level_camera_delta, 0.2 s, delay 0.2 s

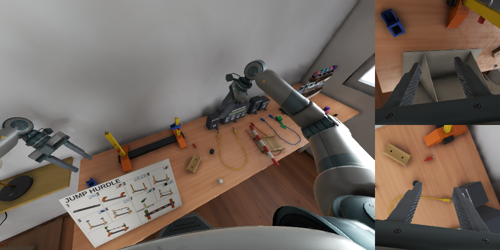R 193 478 525, -34 94 4, 9 0 100, 60. L -512 580 265, 54 82 -17, 67 -30 68, 66. Base. Head -9 48. Camera 789, 0 75 66, 100 0 0

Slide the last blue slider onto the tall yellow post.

R500500500 L458588469469490513500 B500500500
